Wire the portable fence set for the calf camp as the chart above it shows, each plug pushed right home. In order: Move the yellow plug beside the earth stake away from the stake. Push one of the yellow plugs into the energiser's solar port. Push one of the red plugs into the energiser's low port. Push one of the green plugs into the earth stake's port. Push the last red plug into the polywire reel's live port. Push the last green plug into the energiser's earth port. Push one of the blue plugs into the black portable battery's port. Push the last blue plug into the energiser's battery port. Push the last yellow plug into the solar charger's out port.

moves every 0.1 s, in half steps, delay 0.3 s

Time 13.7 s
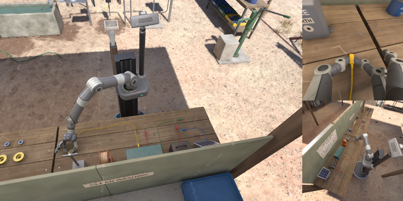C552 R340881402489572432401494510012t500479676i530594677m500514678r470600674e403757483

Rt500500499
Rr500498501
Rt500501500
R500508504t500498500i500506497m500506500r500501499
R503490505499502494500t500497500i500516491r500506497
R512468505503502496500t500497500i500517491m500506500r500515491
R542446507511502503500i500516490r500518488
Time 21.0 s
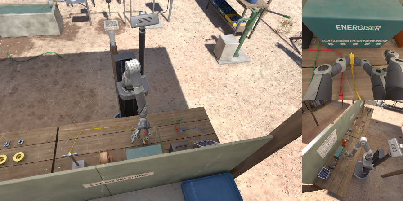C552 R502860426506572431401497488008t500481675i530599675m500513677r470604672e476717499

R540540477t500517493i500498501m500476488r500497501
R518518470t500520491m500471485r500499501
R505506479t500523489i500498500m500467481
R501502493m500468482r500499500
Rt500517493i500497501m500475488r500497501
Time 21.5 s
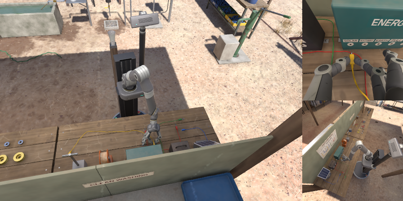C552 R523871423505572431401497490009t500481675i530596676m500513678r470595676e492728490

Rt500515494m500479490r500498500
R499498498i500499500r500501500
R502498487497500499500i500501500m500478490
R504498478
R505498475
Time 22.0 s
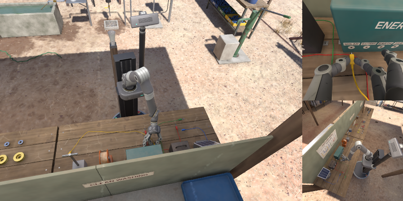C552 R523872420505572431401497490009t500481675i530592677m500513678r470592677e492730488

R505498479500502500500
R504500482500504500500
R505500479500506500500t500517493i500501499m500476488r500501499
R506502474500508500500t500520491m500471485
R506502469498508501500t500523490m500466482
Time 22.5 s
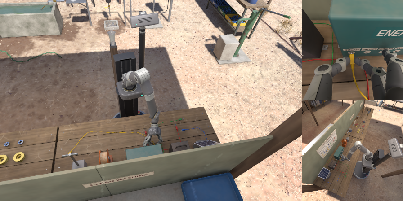C552 R525872415505572430400498491009t500481675i530594677m500513678r470594677e492731487

Rt500526488m500462478
R502500483497502499500t500527486m500457474
R499500494t500530484m500454470
R497498504
R497498504
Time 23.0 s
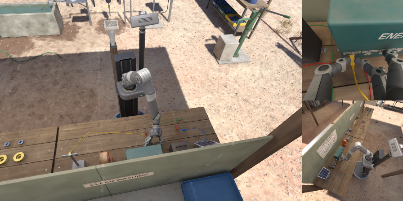C552 R525872413501572430400497496008t500483674i530595676m500514677r470595676e495732487

R497498504
hold
hold
Rt500516493m500474488
Rt500499500m500499500
Rt500498500m500501500
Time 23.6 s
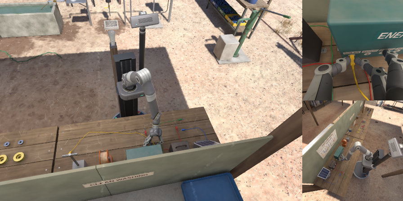C552 R525872413501571430400498496008t500483674i530595676m500514677r470595676e495732487

Rt500498500m500502500
Rt500498499m500503499
Rt500496500i500509496m500506500r500509496
Rt500494500i500519490m500506500r500519490
Rt500496501i500520488r500520488
R499490507t500499501i500516489r500516489
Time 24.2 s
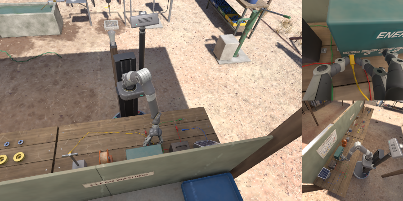C552 R525872414501571430400498496015t500479675i530595676m500517678r470595676e495731487

R495472521i500513490r500513490
R492456536503496501500t500499500m500502500
R487448552505488502500t500498500i500506495m500502500r500506495
R482442564508480502500
R475436577512470505500r500502498
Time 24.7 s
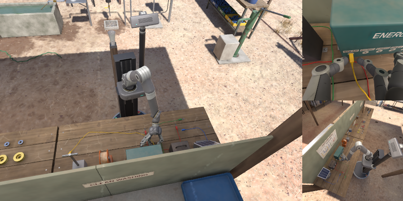C552 R524867417501571430400498496024t500475676i530620661m500522678r470620661e494729490

R473436585513464507500i500501499e421434599
R475438584513464507500e420446600
R475442577514464509500e430454610
R479444570515456510500
R480448565516448509500
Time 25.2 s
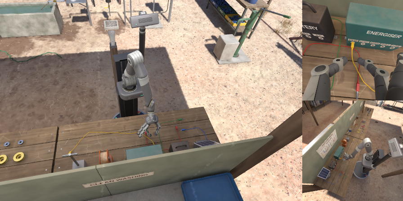C552 R519851437515577439405495471028t500473676i530624657m500524678r470624657e479712511

R479460550516450509500
R484480525511458508500
R492494506509464504500
R494498501508466502500
R491498500507460505500
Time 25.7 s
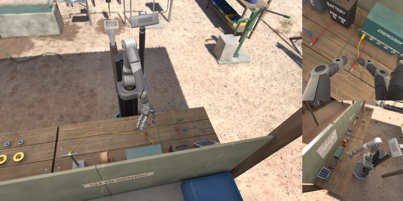C552 R514838455529586458426493433028t500473676i530624657m500524678r470625657e465704541

R491496496508448507500
R492500493510440506500
R491500491509436504500
R490500494506436503500
R491500496505436502500
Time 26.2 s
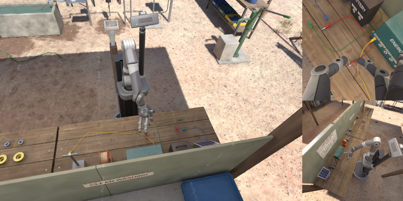C552 R512837455538590479460495408028t500473676i530624657m500524678r470625657e464704537

R494500494505436502500
R494500492505436502500
R493500495506436499500
R494500497505436497500
R494502494505436497500
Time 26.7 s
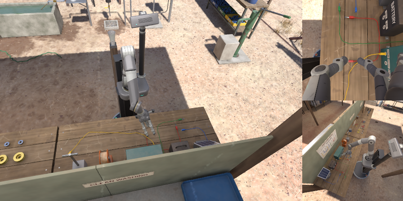C552 R510837454539591509521501402028t500473676i530624657m500524678r470625657e464707521

R494502494507436496500
R494508494509436495500
R494518494508436494500e512534437
R494544494508438494500
R495582491511440494500
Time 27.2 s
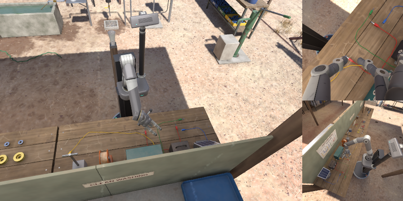C552 R507837454527589536575504434028t500473676i530624657m500524678r470625657e464713504

R495608491512446493500
R497618490511452494500
R496600493507464496500
R498572496505476497500
R499540498501486497500
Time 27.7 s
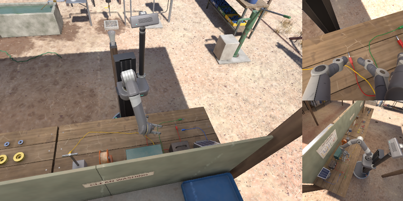C552 R505857452507583555599502485028t500473676i530624657m500524678r470625657e468729481

R499516498
R500502500
hold
hold
hold
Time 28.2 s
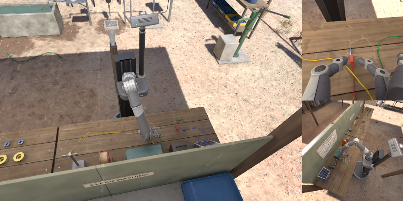C552 R505871451499581559600500502028t500473676i530624657m500524678r470625657e472743469

hold
R502498499
hold
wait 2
R499522503501498502500
R498544505501496502500
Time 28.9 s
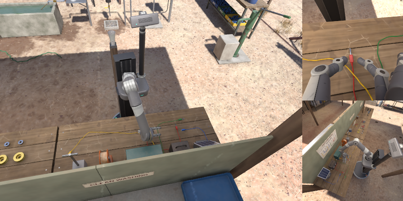C552 R505871451499581558600500502028t500473676i530624657m500524678r470625657e472743470

R499546503
R498534501t500504500m500496500
R499528503t500505500m500495500
R499524503
R500514500t500505500m500495500
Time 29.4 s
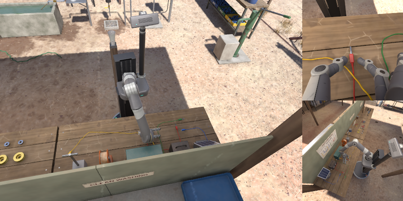C552 R505879451497581559600501504028t500473676i530624657m500524678r470625657e473747467

Rt500504500m500495500
Rt500504500m500495500
Rt500505500m500495500
Rt500505500m500495500
Rt500501500m500499500
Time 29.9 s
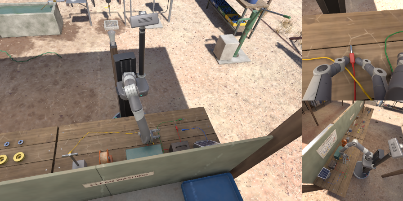C552 R504882452497581559600501504015t500478676i530624657m500517678r470625656e474750465

Rt500514494i500497503m500480491r500496504
R501502502t500526488i500493506m500463479r500493506
R501484506t500535482m500453468
R500462516502498499500i500492506r500493506
R498448551500496500500t500531484i500492506m500457472r500492506
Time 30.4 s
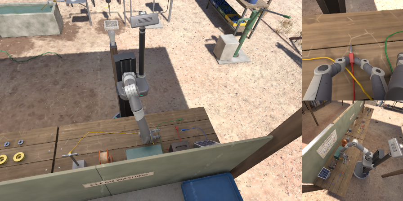C552 R504882452497581559600501504010t500480676i530624658m500513678r470625657e474750465

R494450578500488500500t500525488i500492506m500463478r500492506
R487462561500466500500t500520491i500492505m500470484r500492506
R482476521502446499500i500492505r500492505
R479488491503436501500t500523489i500492505m500466481r500492505
R479494477501434502500t500527487i500492505m500461477r500492505
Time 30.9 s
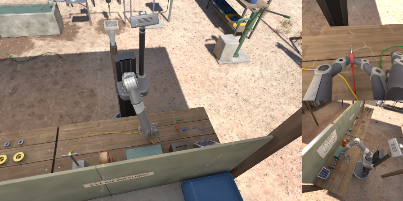C552 R503872464493581558599500512008t500481675i530612667m500513677r470614666e473739472

R479496473501434502500t500529485i500492504m500457473r500492505
R479496468501434502500t500532483i500495502m500454469r500492504
R477498465500434500500i500497501
R477498465500434500500i500496501
R478498467500432500500r500496501
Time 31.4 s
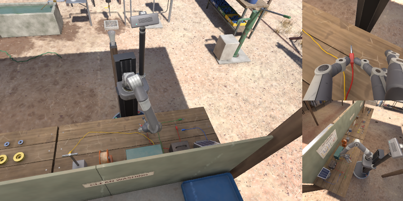C552 R497869460462581545575499566008t500481675i530599675m500513677r470602673e480737476

R476496468500434500500
R475496466500434500500
R473498467498434501500
R474498469498434501500
R476496468500434500500
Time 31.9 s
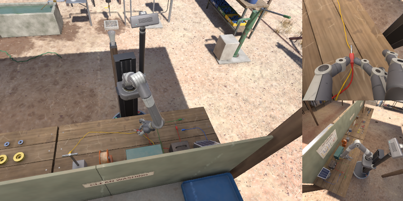C552 R490868450443581514522498598008t500482675i530594676m500513677r470594676e485734480

R473496467500434500500
R469496467498434501500
R470496469498436501500
R471496468500436500500
R470498466500434500500
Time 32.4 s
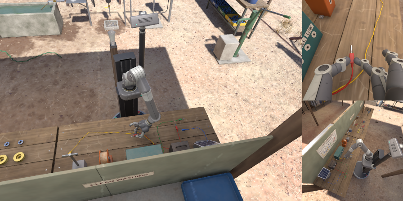C552 R482867440446581478459498591008t500482675i530594676m500513677r470594676e483727488

R470498466500436500500
R473496471500442500500
R475496475500448500500
R475498475500452500500
R476498472499454498500
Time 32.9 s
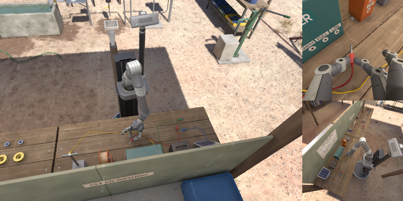C552 R475867430468581451414497551008t500482675i530594676m500513677r470594676e477720495

R477498474499454498500
R481500476500460500500
R488506477499472498500e433510486
R492510477499480498500e423518480
R491510475500484500500e414522483
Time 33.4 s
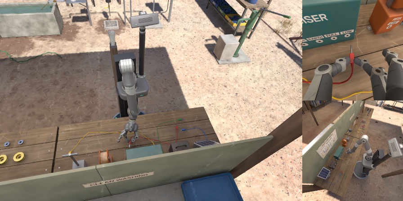C552 R469866424493581442400497508008t500482675i530594676m500513677r470594676e464718496

R495512473499488498500e423528480
R502520470e448532471
R506520477t500530485i500499501m500457473r500500501e472526474
Rt500527487m500461477r500499501e489512488
Rt500521490i500495502m500468482r500495502
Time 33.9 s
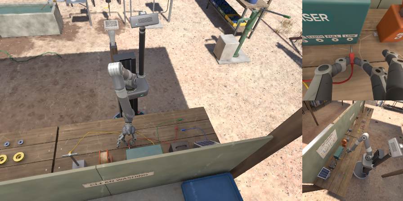C552 R468870417503581441400497491008t500482675i530594676m500513677r470594676e445722492

Rt500516493i500495502m500475488
Rt500515494i500498501m500477489r500498501
R501500497i500502500r500502500
R503500489498498501500
R507500478498496501500i500503499r500502499e489510492
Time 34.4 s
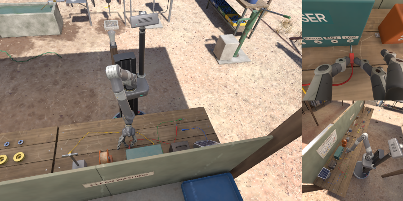C552 R468871415503581441400498491008t500481675i530590678m500513678r470590678e441726488

R506500477e485512492
R503500480e490508494
R505498479
R506500477
R505500475
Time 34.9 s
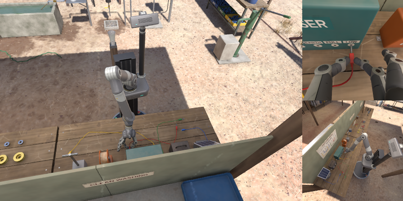C552 R469872411504581441401497490009t500481676i530594677m500513678r470593677e440727487

R505500475t500518493m500475488r500501500
R506502477t500521491m500470484
R505500470t500524489m500466481
R505502470t500526487m500461477
R504502473t500529485m500457473
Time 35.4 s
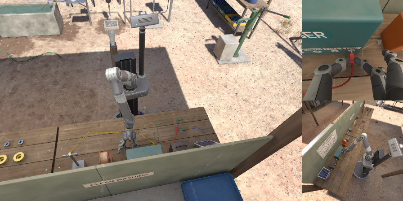C552 R471872406504581441401497489008t500481676i530594677m500513678r470594677e441729485

R502502478t500532483m500454469
R501502481
R501500493
R497500504
R497500504
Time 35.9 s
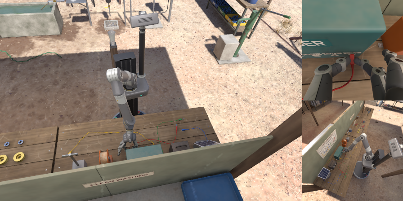C552 R471872403504581441401497489007t500482675i530594677m500513677r470594677e443730483

Rt500529485m500456472
Rt500526487i500499500m500460476r500499500
Rt500523489m500464479
Rt500516494i500498501m500475488r500498501
Rt500506498i500501500m500491497r500501500
Rt500499500m500501500
Rt500499500m500502500
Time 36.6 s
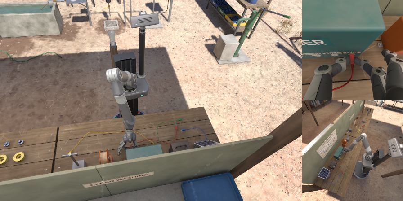C552 R471872403504580441401497489008t500482675i530593677m500513678r470593677e442729484

Rt500498499m500503499
Rt500497499m500503499
Rt500494500i500515492m500507500r500515492
Rt500493500i500521488r500521488
Rt500497501i500521487r500522486
Rt500501500i500515490r500514490
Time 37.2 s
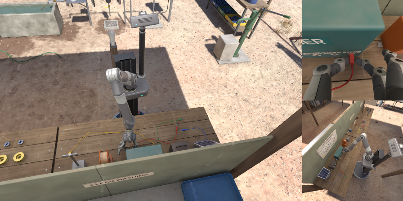C552 R471872403504580441401497490016t500478675i530594677m500517677r470595677e442729484

R501496502i500511491r500511491
R498482513t500502500i500508493
R498466526499502498500t500499500m500502500r500505496
R507456535502510490500
R518452538505522479500r500501499
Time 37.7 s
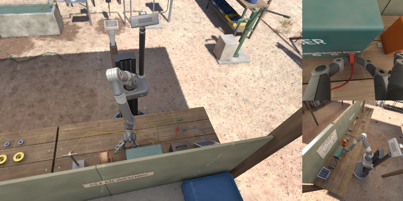C552 R471871404504580441401497489024t500475675i530621661m500522678r470621660e442729484

R536454537509532470500
R545458537510542463500
R551462536512546459500r500503497
R551466536513546461500
R553472535513548461500
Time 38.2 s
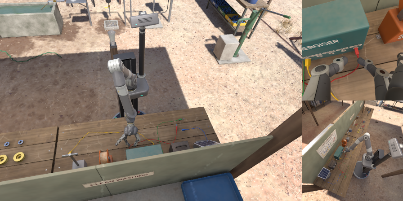C552 R476858413507582443402515510027t500474676i530624657m500524678r470622659e444719497

R554478537516548462500e521482530
R551484536517548464500e520486525
R551490536517548464500
R554496537518548466500
R551500536517550468500
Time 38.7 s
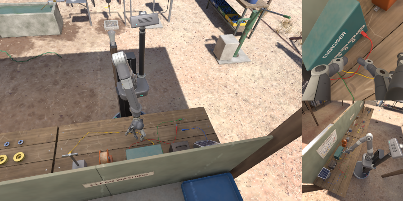C552 R491850424513585449429544555027t500474676i530624657m500524678r470622659e450712508

R551500536517550468500
R552502538520550469500
R552502538521550471500
R554502537519550472500
R554500537520552473500e508502494
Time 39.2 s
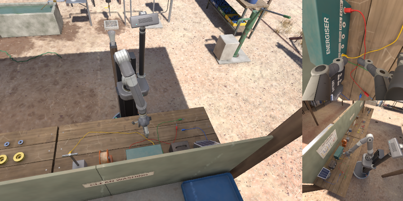C552 R506849434518588456480547586027t500474676i530624657m500524678r470622659e455710511

R552500538521552475500e504504491
R549502537521552475500
R554502537521554475500
R554500537522554477500
R554500537521554480500
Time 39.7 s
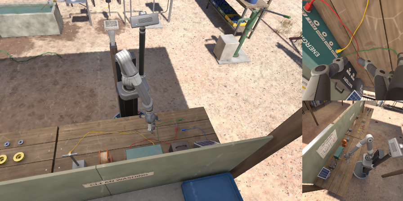C552 R520850445520591463536528589027t500474676i530624657m500524678r470622659e458710511

R552500538522554481500
R555500539522554481500
R554500537522556481500
R552502538519556481500
R552502538518554479500
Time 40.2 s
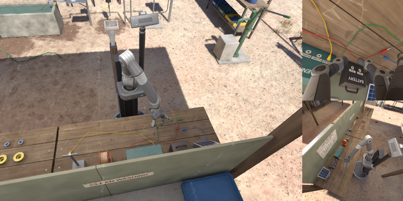C552 R535850456521593471580500559027t500474676i530624657m500524678r470622659e464711510

R554500537517554477500
R551500536518554474500
R549500537519552472500
R547500536521550468500
R547502536522548465500
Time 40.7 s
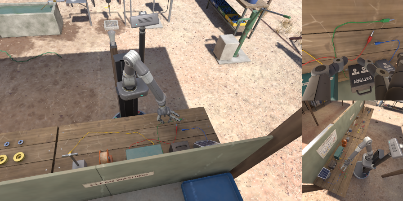C552 R550850466526593475597475508027t500474676i530624657m500524678r470622659e472711511

R546504535525546466500
R547506536529546469500
R545514533531544470500
R545524533536542469500
R545534533539540472500
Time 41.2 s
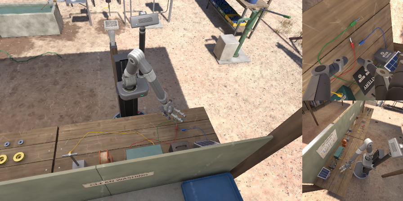C552 R564850476543588479577453456027t500474676i530624657m500524678r470622659e480710516

R544542531542538473500e531534440
R544548531543536475500e529546423
R542554532545534478500e521560407
R540554528547532482500e510570400
R537548526546528484500e502576402
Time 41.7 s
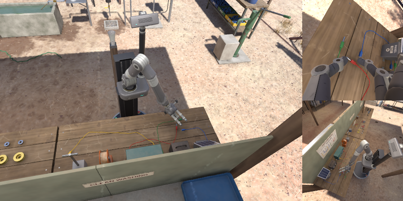C552 R577859486559580490538462416027t500474676i530624657m500524678r470622659e488716507

R529534521535520488500
R518522513523512492500
R508510507
R501502502504500498500
hold
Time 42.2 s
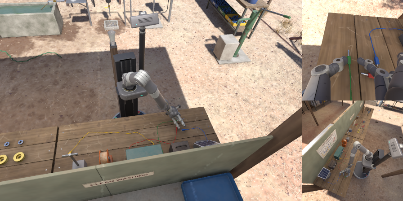C552 R587871493568573503510494401027t500474676i530624657m500524678r470622659e492733484

hold
R499522503
R500542504
R502542504
R499532503t500504500m500496500r500503498
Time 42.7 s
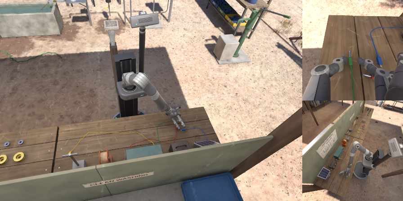C552 R588872493569572505509497400027t500474676i530624657m500524678r470622659e491736480

R498524501m500495500
R499522498t500504500m500495500
R500514500t500504500m500495500
R498506501t500504501m500495500
Rm500495500
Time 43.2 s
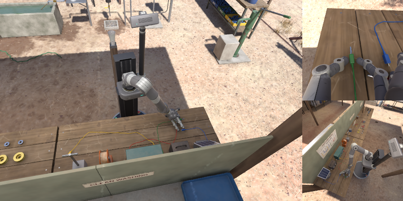C552 R588882494569572505509497400021t500477676i530624657m500521678r470624658e496744476

Rt500504501m500495500
Rt500501500m500499500
Rt500512495i500497503m500482492r500496503
Rt500524488i500494505m500465480r500493506
R500504496t500533482i500493506m500454469r500493506
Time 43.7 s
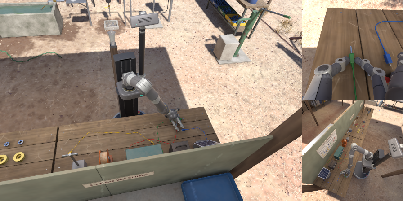C552 R588882494570572505510498400013t500480676i530624657m500516679r470625656e497745476

R499484494498502501500i500492506m500456471r500492506
R497460490497504504500i500492506r500492506
R488434470497512511500i500492506r500492506
R478420446496522518500t500528486i500492505m500459475r500492505
R472412431496528522500t500530484i500492505m500456471r500492505
